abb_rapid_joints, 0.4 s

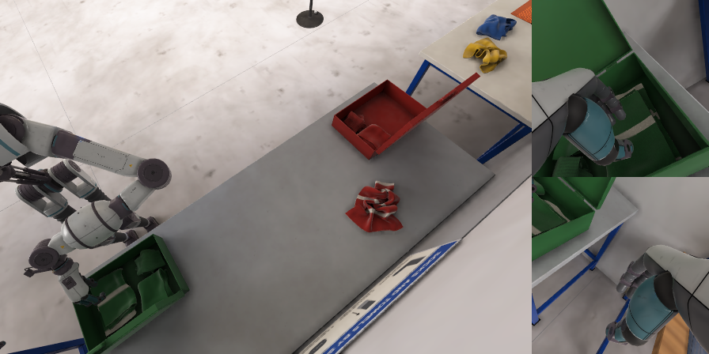R joints 77 79 -68 138 54 -67 52, 511 -282 990, -11 -2 -99, 97 20 -11, 56, tips 21 20 154, 30 96 155, 6 96 154. L joints 80 43 -83 132 24 -92 85, 558 48 920, 6 1 -100, -100 1 -6, 37, tips 22 -29 153, 29 -86 155, 6 -86 154. Torso joints 498. Base. Camera 1027 654 1988, -38 20 -90, 59 80 -7
T_ROB_R: MoveAbsJ [77.3,79.3,-67.7,138.1,54.5,-66.9,51.8], vmax, fine, tool0;
T_ROB_R: g_MoveTo 55.7;
T_ROB_R: Set_thumb [21.2,19.8,153.6];
T_ROB_R: Set_index [29.6,95.8,154.7];
T_ROB_R: Set_middle [5.6,96.1,154.2];
T_ROB_L: MoveAbsJ [80.1,42.5,-83.5,132.4,23.7,-91.7,84.9], vmax, fine, tool0;
T_ROB_L: g_MoveTo 36.6;
T_ROB_L: Set_thumb [21.7,-29.4,153.1];
T_ROB_L: Set_index [29.4,-86.5,154.6];
T_ROB_L: Set_middle [5.9,-86.3,154.2];
Set_torso [498.3];
Set_base [0.0,0.0,0.0];

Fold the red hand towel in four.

T_ROB_R: g_MoveTo 55.9;
T_ROB_R: Set_thumb [21.3,19.9,153.6];
T_ROB_R: Set_index [30.2,96.2,154.5];
T_ROB_R: Set_middle [5.5,96.3,154.6];
T_ROB_L: MoveAbsJ [80.3,42.5,-83.3,132.5,23.9,-91.9,84.8], vmax, fine, tool0;
T_ROB_L: g_MoveTo 36.3;
T_ROB_L: Set_thumb [21.9,-28.9,153.3];
T_ROB_L: Set_index [29.4,-86.4,154.6];
T_ROB_L: Set_middle [5.8,-86.2,154.0];
Set_base [0.0,0.2,0.0];
